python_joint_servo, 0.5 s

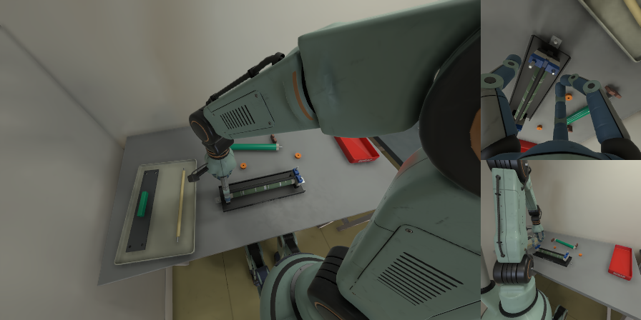R joints -31 2 120 -7 49 35, 312 188 105, 0 1 -100, 100 0 0, 43, tips 0 -74 147, 7 4 146, -7 3 146. Torso joints 153. Base. Head -14 56. Camera 51 193 591, 54 -14 -83, -24 -97 0
arm.servo_j([-0.538, 0.031, 2.094, -0.128, 0.849, 0.615])
arm.gripper.move(0.043)
arm.move_thumb(0.000, -0.074, 0.147)
arm.move_index(0.007, 0.004, 0.146)
arm.move_middle(-0.007, 0.003, 0.146)
torso.move(0.153)
base.move(0.000, 0.000, 0.000)
head.move(-0.245, 0.978)

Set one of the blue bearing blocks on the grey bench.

arm.servo_j([-0.535, 0.075, 2.143, -0.140, 0.755, 0.629])
arm.gripper.move(0.042)
arm.move_thumb(0.000, -0.076, 0.147)
arm.move_index(0.005, 0.003, 0.145)
arm.move_middle(-0.005, 0.003, 0.145)
